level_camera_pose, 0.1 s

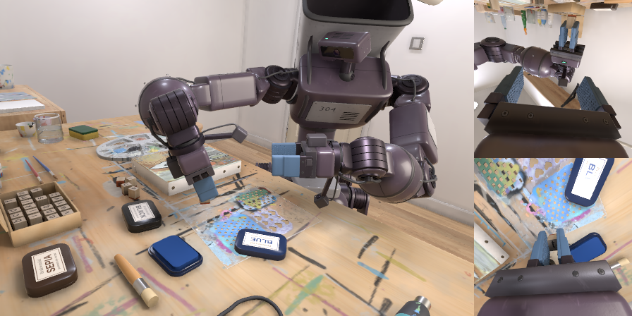R -45 289 545, 35 93 10, 29 0 -96, 16. L 96 219 567, -99 10 11, -12 -10 -99, 94. Camera 382, 2 37 93, 100 -6 0
R489572386535593510529500404016 L524555392401510511488490401094

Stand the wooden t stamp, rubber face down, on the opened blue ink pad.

R482573373536593504511500401000
